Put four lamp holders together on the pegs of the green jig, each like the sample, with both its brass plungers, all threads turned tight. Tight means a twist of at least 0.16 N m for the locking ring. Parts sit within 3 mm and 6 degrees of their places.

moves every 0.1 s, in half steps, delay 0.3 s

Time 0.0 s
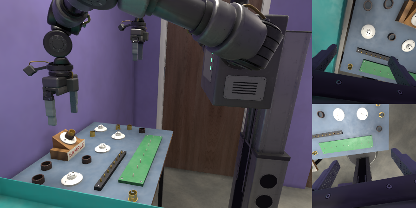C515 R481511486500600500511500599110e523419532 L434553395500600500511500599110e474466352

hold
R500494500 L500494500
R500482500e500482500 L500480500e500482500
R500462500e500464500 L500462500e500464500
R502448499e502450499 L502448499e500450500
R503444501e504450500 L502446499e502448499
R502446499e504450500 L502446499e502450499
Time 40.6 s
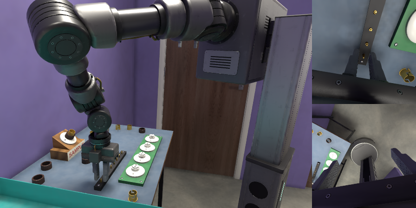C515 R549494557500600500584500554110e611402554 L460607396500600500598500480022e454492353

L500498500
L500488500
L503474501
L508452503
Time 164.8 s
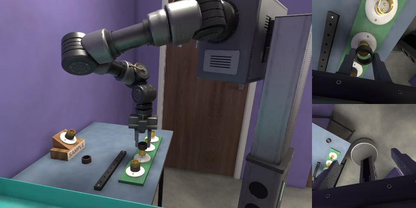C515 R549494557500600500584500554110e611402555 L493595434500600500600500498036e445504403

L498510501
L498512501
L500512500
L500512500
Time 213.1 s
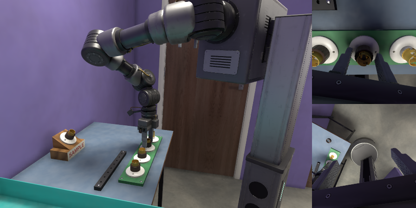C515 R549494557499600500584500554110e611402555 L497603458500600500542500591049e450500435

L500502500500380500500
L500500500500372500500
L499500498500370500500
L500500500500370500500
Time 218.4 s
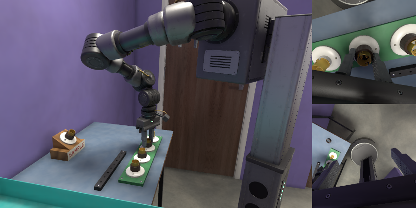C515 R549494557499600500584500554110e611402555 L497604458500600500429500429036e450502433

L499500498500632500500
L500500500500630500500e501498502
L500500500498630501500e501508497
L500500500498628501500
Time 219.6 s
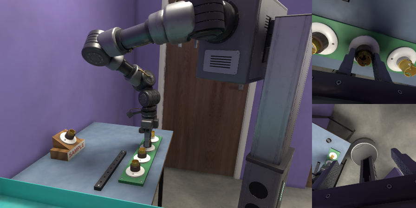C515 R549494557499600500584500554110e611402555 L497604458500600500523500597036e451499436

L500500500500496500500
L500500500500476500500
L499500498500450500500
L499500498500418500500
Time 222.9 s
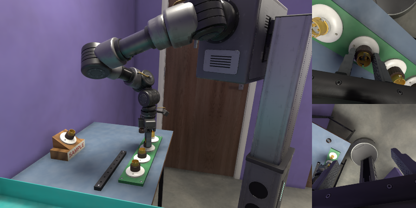C515 R549494557499600500584500554110e611402555 L497604458500600500520500402036e451511426

L500500500500556500500
L500500500501580502500
L500500500501596502500
L500500500500602500500e498488512
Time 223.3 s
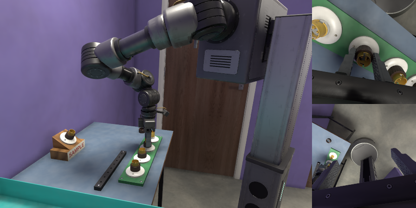C515 R549494557499600500584500554110e611402555 L497604458501600500513500401036e451510426

L500502500500602500500
L500500500500602500500
L500500500500604500500
L500500500500604500500e498486512
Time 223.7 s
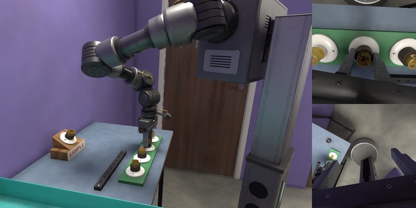C515 R549494557499600500584500554110e611402555 L497604458500600500455500411036e451509427

L500500500500604500500
L500500500500602500500
L500500500500586500500
L500500500500558500500
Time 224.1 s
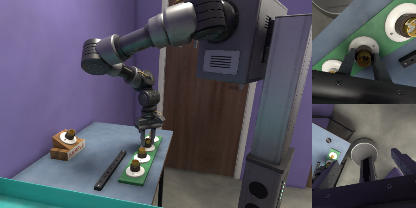C515 R549494557499600500584500554110e611402555 L497604458500600500408500461036e451507429

L502500499500538500500
L502500499500528500500
L502500499499526498500
L500500500499524498500e499494503
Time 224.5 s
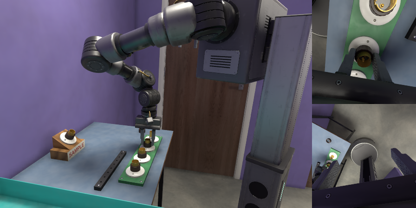C515 R549494557499600500584500554110e611402555 L497604458500600500401500517036e450505431

L502500499500526500500
L502500499500526500500
L502500499500522500500
L502500499499516498500
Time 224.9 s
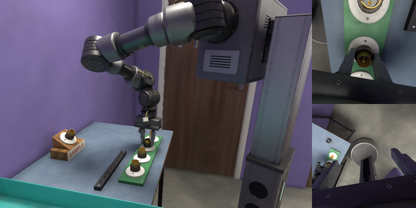C515 R549494557500600500584500554110e611402555 L497604458500600500406500535036e450505431

L502500499499512498500
L502500499500510500500
L500500500500498500500
L500500500500496500500
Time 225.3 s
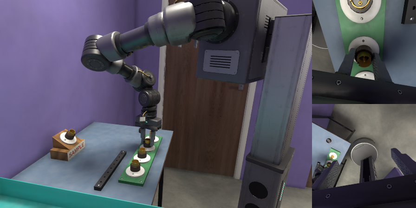C515 R549494557500600500584500554110e611402555 L497604458500600500412500548036e450504432

hold
hold
hold
L500500500500500500513
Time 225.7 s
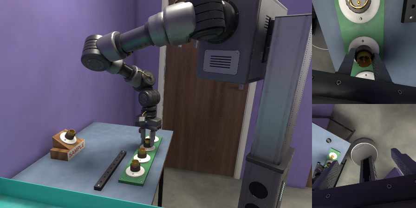C515 R549494557499600500584500554110e611402555 L497604458500600500413500549036e450504432

hold
hold
hold
L500498500
L500486500
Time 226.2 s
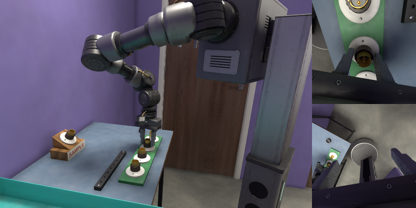C515 R549494557499600500584500554110e611402555 L497604458500600500413500549049e450504432

L500470500
L500452504500494500500
L497442514500486500507
L494454537500466500500
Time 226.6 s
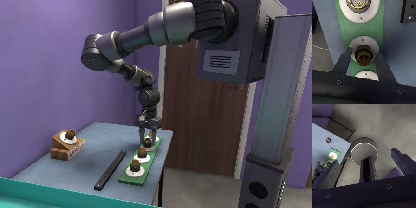C515 R549494557499600500584500554110e611402555 L497602458500600500413500549049e450504432

L489478561500444500500
L485494585500422500500
L481500602500406500500
L480500609500400500500e529500557
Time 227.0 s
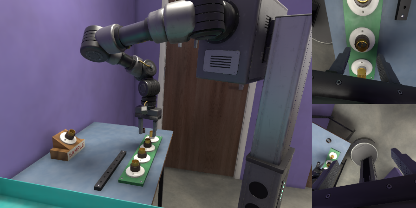C515 R549494557499600500584500554110e611402555 L496593462500600500406500535056e449496434

L480500611500396500500e532502558
L480500609500398500500
L481506608500398500500
L482522604501404502500
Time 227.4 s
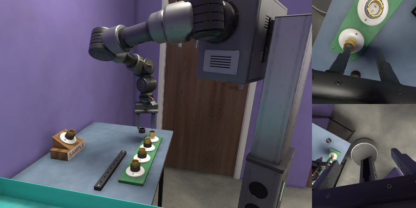C515 R549494557500600500584500554110e611402555 L493593482500600500404500473056e453496443

L483538597501410502500
L485542572501430502500
L491536550501452502500
L495522524501476502500
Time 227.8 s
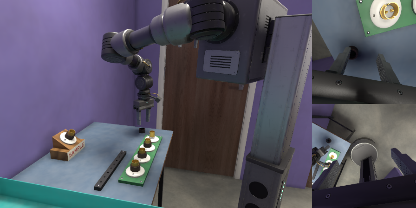C515 R549494557499600500584500554110e611402554 L489596503501600499442500419056e461499455

hold
hold
hold
hold
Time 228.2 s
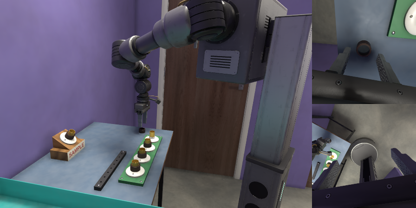C515 R549494557499600500584500554110e611402555 L487602512501600499468499405056e469505462

L498508501
L498518501
L500530500
L500534500503500501500
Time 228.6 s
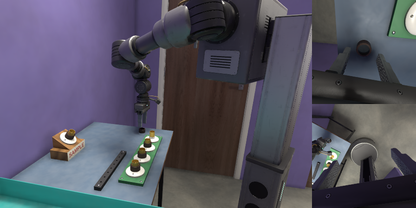C515 R549494557499600500584500554110e611402555 L487602512500600499468499405056e469505461

L500532500
L499526498
L502516499
L502508499500500500460
